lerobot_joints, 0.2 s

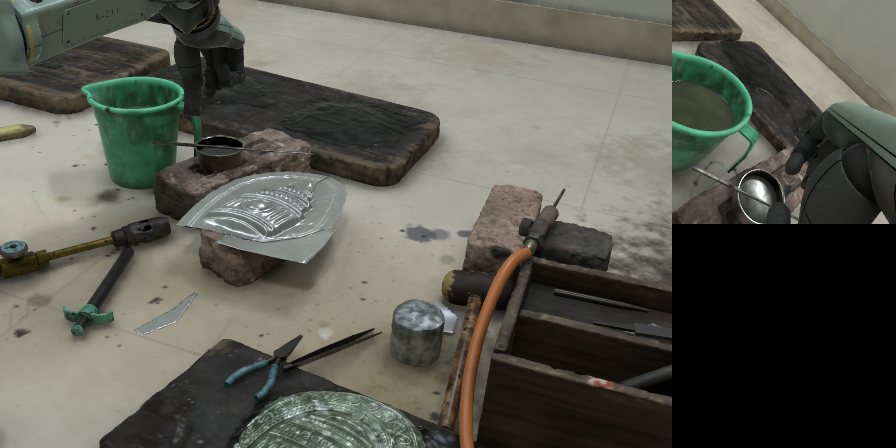R joints 16 33 63 19 -60 -31, 782 -116 176, 6 1 -100, 98 19 6, 20, tips 22 29 129, 23 83 131, 8 53 89, -13 48 79. Torso joints 10. Camera -192 -706 628, 81 31 -50, 38 -92 5
{"j1.pos": 15.7, "j2.pos": 32.5, "j3.pos": 63.1, "j4.pos": 19.5, "j5.pos": -59.6, "j6.pos": -31.3, "grip.pos": 17, "thumb_x.pos": 22.1, "thumb_y.pos": 29.0, "thumb_z.pos": 129.3, "index_x.pos": 22.8, "index_y.pos": 82.9, "index_z.pos": 130.6, "middle_x.pos": 8.2, "middle_y.pos": 52.6, "middle_z.pos": 88.6, "ring_x.pos": -13.4, "ring_y.pos": 48.4, "ring_z.pos": 79.0, "t1.pos": 9.9}

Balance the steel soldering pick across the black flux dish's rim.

{"j1.pos": 15.9, "j2.pos": 29.6, "j3.pos": 71.0, "j4.pos": 18.8, "j5.pos": -64.9, "j6.pos": -29.5, "grip.pos": 17, "thumb_x.pos": 22.1, "thumb_y.pos": 28.3, "thumb_z.pos": 129.1, "index_x.pos": 22.4, "index_y.pos": 83.8, "index_z.pos": 130.5, "middle_x.pos": 8.2, "middle_y.pos": 52.6, "middle_z.pos": 89.6, "ring_x.pos": -13.4, "ring_y.pos": 48.3, "ring_z.pos": 79.9, "t1.pos": 9.9}
